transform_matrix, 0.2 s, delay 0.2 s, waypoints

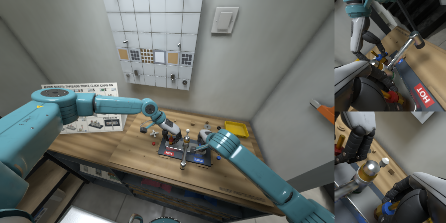R 469 -73 82, 0 -1 -100, 99 14 0, 17, tips 15 30 124, 25 63 126, 7 61 125. L 468 80 81, 0 1 -100, -8 100 1, 18, tips 15 -30 125, 24 -62 125, 6 -63 125. Base. Camera 146 20 578, 72 18 -67, 24 -97 0
right matrix: -0.142 0.990 0.001 0.469 0.990 0.142 -0.008 -0.073 -0.008 0.000 -1.000 0.082; gripper: 0.017; thumb: 0.015 0.030 0.124; index: 0.025 0.063 0.126; middle: 0.007 0.061 0.125
left matrix: -0.996 -0.085 0.000 0.468 -0.085 0.996 0.008 0.080 -0.001 0.008 -1.000 0.081; gripper: 0.018; thumb: 0.015 -0.030 0.125; index: 0.024 -0.062 0.125; middle: 0.006 -0.063 0.125
base: 0.000 0.000 0.000

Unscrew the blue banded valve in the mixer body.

right matrix: -0.600 0.800 0.002 0.468 0.800 0.600 -0.002 -0.073 -0.003 0.001 -1.000 0.082; gripper: 0.002; thumb: 0.017 0.048 0.119; index: 0.022 0.053 0.123; middle: 0.006 0.054 0.122
left matrix: -0.837 -0.547 -0.004 0.469 -0.547 0.837 0.002 0.079 0.002 0.004 -1.000 0.081; gripper: 0.002; thumb: 0.017 -0.049 0.119; index: 0.023 -0.055 0.123; middle: 0.006 -0.053 0.121
base: -0.001 0.000 0.000
